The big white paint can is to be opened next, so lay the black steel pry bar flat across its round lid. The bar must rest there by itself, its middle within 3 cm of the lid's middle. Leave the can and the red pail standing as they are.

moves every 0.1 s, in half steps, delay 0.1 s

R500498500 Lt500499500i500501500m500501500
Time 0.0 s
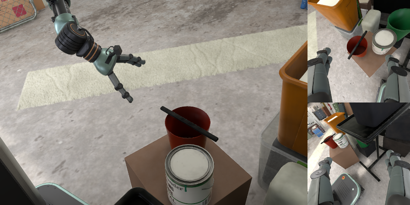C541 R377637270584547528516527405126t500425646i512574647m488574647e272558278 L472632433569573504477527406126t500575645i512426647m488426647e401564499

L503504504502502502500t500491500i500509500m500509500
L509512507507502505500t500488500i500512500m500512500
L520528513512506512500t500489500i500511500m500511500
L531542518517508520500t500492500i500511500m500511500
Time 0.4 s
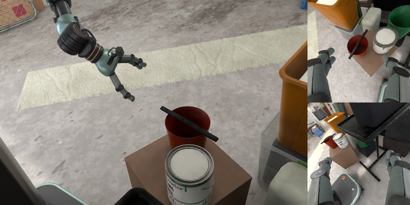C541 R377637270584547528516527405126t500425646i512574647m488574647e272558278 L474636434565575507474530408109t500564646i512437647m488437647e402566498

L540552524520512525500t500493500i500511500m500511500
L544560526518514530500t500494500i500511500m500511500
L546560526514514528500t500494500i500511500m500511500
L548558521508516529500t500494500i500511500m500511500
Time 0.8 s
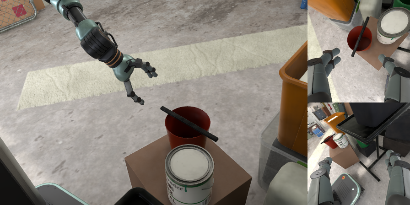C541 R377637270584547528516527405126t500425646i512574647m488574647e272558278 L483648440550586512459535416088t500556646i512450647m488450647e406574492

L545556520502516528500t500493500i500510500m500510500
L547554517496516525500t500492500i500504500m500504500
L545550516491516520500t500491500i500504500m500504500
L546548513486516516500t500491500
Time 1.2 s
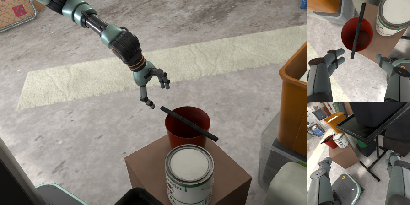C541 R377637270584547528516527405126t500425646i512574647m488574647e272558278 L493660443534594505444524421072t500547646i512458647m488458647e412580485

L546546511484514512500t500498500i500505500m500505500
L546544509481514509500t500487498i500514498m500514498
L546540508478514503500t500497499i500503499m500503499
L547538505476512500500t500499500i500497500m500497500
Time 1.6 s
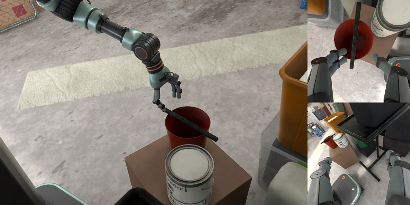C541 R377637270584547528516527405126t500425646i512574647m488574647e272558278 L503670445527596488435509425052t500537645i512468646m488468646e419584478

L543534504477510495500
L539530504481508493500
L529522502485506492500t500501500i500498500m500498500
L518512501491504495500
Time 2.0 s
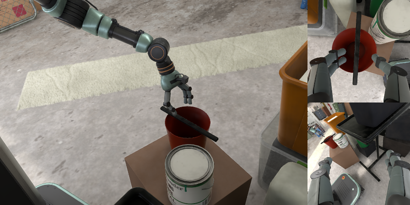C541 R377637270584547528516527405126t500425646i512574647m488574647e272558278 L512677445529591472430500428062t500541646i512461647m488461647e424587471

L506504501495502497500i500499500m500499500
hold
L496500503
hold
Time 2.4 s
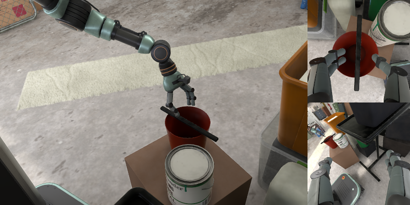C541 R377637270584547528516527405126t500425646i512574647m488574647e272558278 L513678445530590470430500429063t500541646i512461647m488461647e425587470

hold
L500498500
L500500500t500495500i500505500m500505500
L502508500502500502500t500488500i500512500m500512500
L504520497505500503500t500488500i500512500m500512500
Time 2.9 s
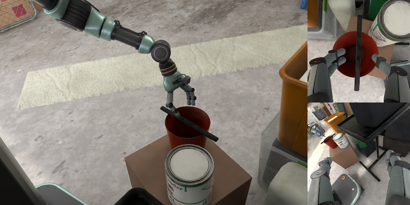C541 R377637270584547528516527405126t500425646i512574647m488574647e272558278 L513678445530591470430500429059t500539646i512462647m488462647e426588468

L505532495505500505500t500488500i500512500m500512500
L507540495507500505500t500495498i500504499m500504499
L509542493507500505500t500484495i500512497m500512497
L507542493507500505500t500496499i500503499m500503499
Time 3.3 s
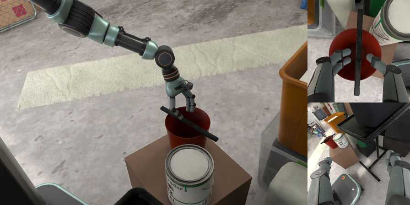C541 R377637270584547528516527405126t500425646i512574647m488574647e272558278 L514685444527593473430500429035t500527645i512474646m488474646e430589461

L505536495t500487497i500510498m500510498
L502528498t500505503i500497502m500497502
L500518498i500497502m500497502
L500510500t500508503
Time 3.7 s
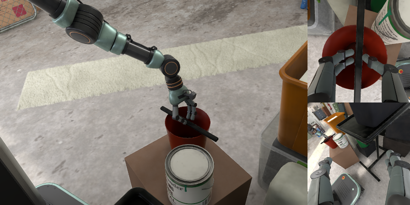C541 R377637270584547528516527405126t500425646i512574647m488574647e272558278 L515693442525594476430500429021t500519644i512480646m488480646e440588448

hold
Lt500501500
L498498500500500502500t500498500i500501500m500501500
Lt500494500i500505500m500505500
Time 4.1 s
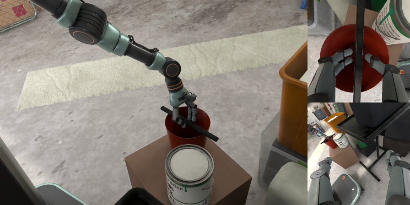C541 R377637270584547528516527405126t500425646i512574647m488574647e272558278 L515694442525594476430500429029t500524646i512477647m488477647e442587446

hold
Lt500494500i500505500m500505500
R498498502 Lt500494500i500506500m500506500
Lt500494500i500505500m500505500
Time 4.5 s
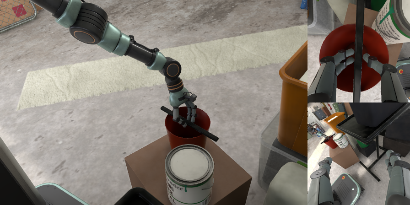C541 R377637270584547528516527405126t500425646i512574647m488574647e272558278 L515694442524594476430500429018t500517646i512482647m488482647e443587446

Lt500499499i500501499m500501499
Lt500486494i500510496m500510496
Lt500474486i500520491m500520491
Lt500468481i500526488m500525488
Lm500525488
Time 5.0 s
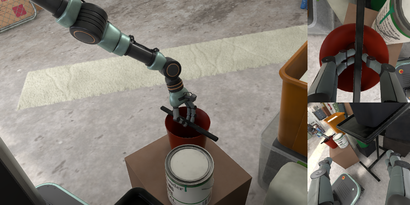C541 R377637270584547528516527405126t500425646i512574647m488574647e272558278 L515694442524594476430500429013t500514645i512484646m488484646e443587446

Li500526488m500526488
hold
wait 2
L500496502
L500486502
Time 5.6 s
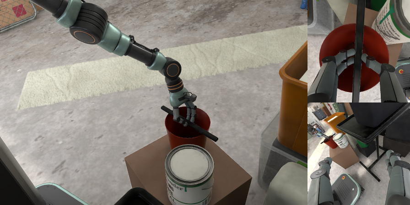C541 R377637270584547528516527405126t500425646i512574647m488574647e272558278 L515694442524594476430500429012t500514645i512484646m488484646e443586445

L500474500
L497460492500498500500
L495446480
L494446458500494498500
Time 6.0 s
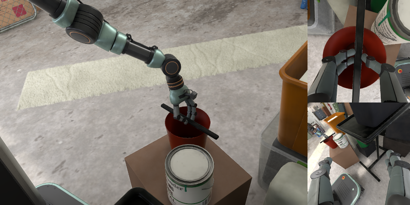C541 R377637270584547528516527405126t500425646i512574647m488574647e272558278 L516689441524594476430500428012t500514645i512484646m488484646e434590455

L492452432500488498500
L492466414498484500500
L493478408498482500500
L494488406500480500500
